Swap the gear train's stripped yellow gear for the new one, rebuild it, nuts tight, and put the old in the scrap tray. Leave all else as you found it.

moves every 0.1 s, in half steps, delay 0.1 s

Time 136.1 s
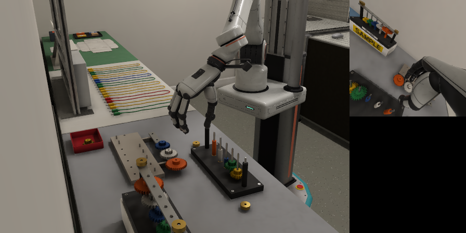C523 R510622525497600499408497461062t521525677i530608678m505608678r482609673l461612655e574517632

R431540559500504500500t500498500i500502500m500501500
R432544561r500501500l500501500
R431544559499504502500t500498500i500502500m500502500r500502500l500502500
R434542555499506502500l500501500
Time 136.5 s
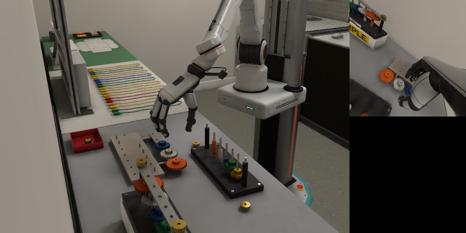C523 R494632537498600499407497463065t521523677i530610678m505610678r482611673l461614655e569518634

R444540550
R462534534
R482528519
R494516508
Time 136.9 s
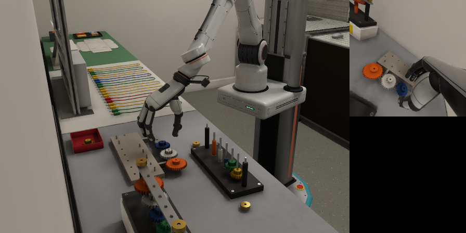C523 R485640544498600499407498464067t521522677i530610678m505611678r482612673l461614655e565519634

hold
hold
hold
R502508501
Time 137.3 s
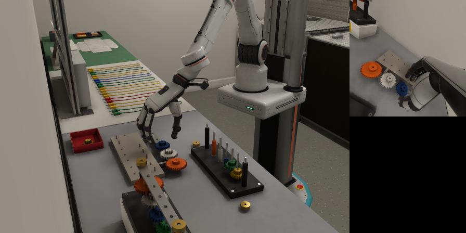C523 R485641545497600499407497464067t521522677i530610678m505611678r482612673l461614655e564519633

R502520501500502500500t500501500i500499500m500499500r500499500l500499500
R500526503
R500524503t500503500i500497500m500497500r500497500l500497500
R502520504t500508500i500492500m500492500r500492500l500492500
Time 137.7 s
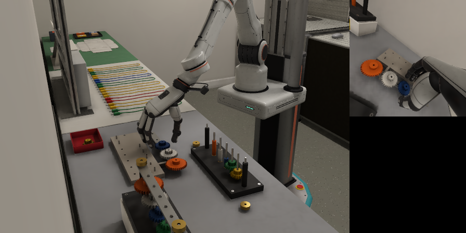C523 R484647545497600499406497465064t521524677i530609678m505609678r482610673l461612655e563521631

R503518503t500512500i500488500m500488500r500488500l500488500
R502508501t500503500i500498500m500499500r500493500l500494500
Rt500506499i500497499m501500499r500496500l500496500
R500498503t501508498i499497499l500499500
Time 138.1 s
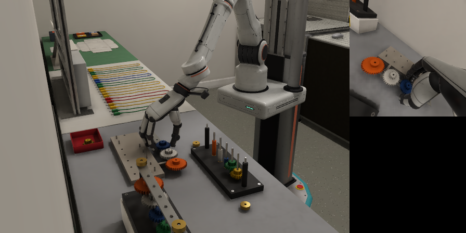C523 R485649545497600499406497465051t521531677i530603678m505603678r482600673l461602655e562522630

Ri499496499
Rt500507499i500494499m500496500r500498500l500498500
Rt500506499i500494499
hold
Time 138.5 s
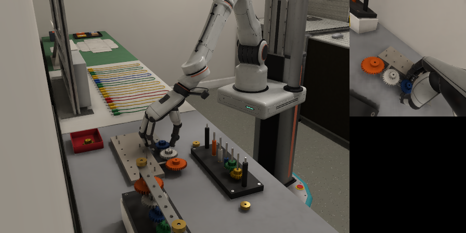C523 R485649545497600499406497465049t522532676i530602678m506603678r482598673l461600655e562522630

Rm500497499
R500496503
R500482503
R502464501
R505450497
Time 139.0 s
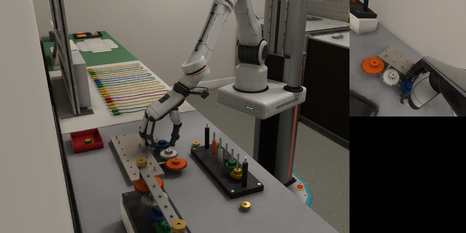C523 R485648545497600499406497465049t521532676i530601678m506602678r482597673l461600655e562521630

R515444491
R533444478
R552444465
R564446457
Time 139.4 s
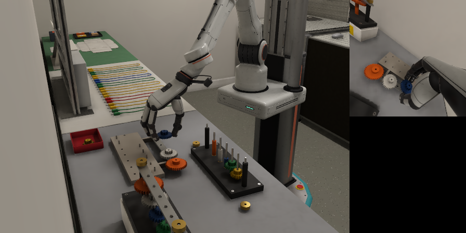C523 R490635541497600498406497465049t521532676i530601678m506602678r482597673l461600655e568518634

R569448453
R571448452
R572450450
R573460449
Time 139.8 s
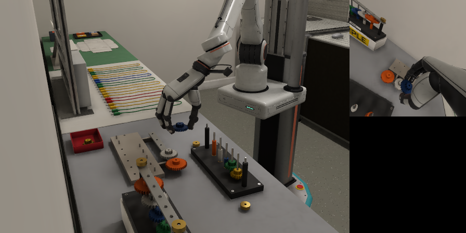C523 R503625532497600499406496466049t521532676i530601678m506602678r482597673l461600655e573517634

R578470445
R581484445
R580494447
R577498447
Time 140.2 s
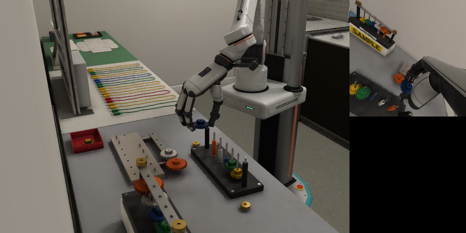C523 R520619520497600499406496466049t521532676i530601678m506602678r482597673l461600655e578518630

R571502452
R555512465
R536524478
R517532488
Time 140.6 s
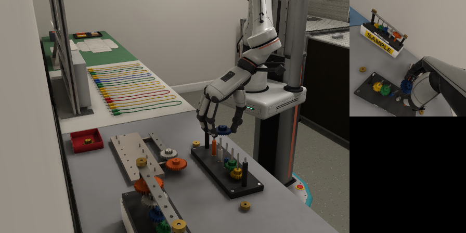C523 R536620509497600499406497466049t521532676i530601678m506602678r482597673l461600655e582521623

R504530498
R499518504
hold
hold
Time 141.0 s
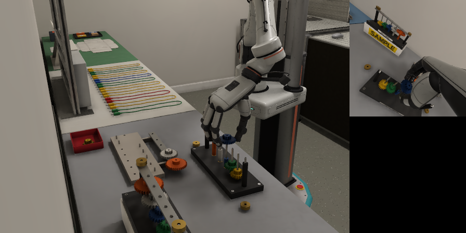C523 R538627507497600499406497465049t521532676i530601678m506602678r482597673l461600655e582523620

hold
R499498502500514500500
R499500502503524500500
R500504500503516500500
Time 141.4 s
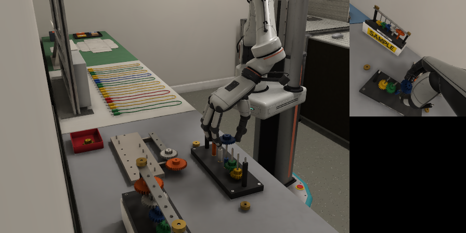C523 R538626507497600499404497472049t521532676i530601678m506602678r482597673l461600655e582525617

R500506500
R500506503
R502506504
hold
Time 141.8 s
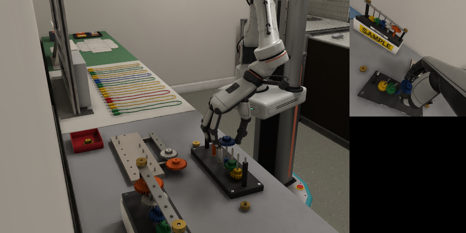C523 R538628507498600500403498476049t521532676i530601678m506602678r482597673l461600655e582526616

R500498503
hold
hold
R500510503
R500524503500502500500
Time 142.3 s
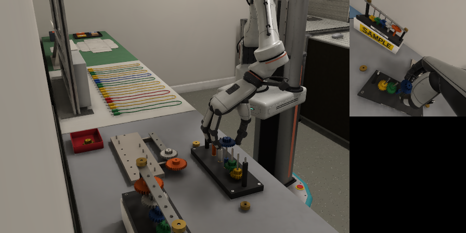C523 R538629507497600500403498476049t521532676i530601678m506602678r482597673l461600655e582526615

R500538503
R500540503
R500534503
R500524503t500505499i500497499
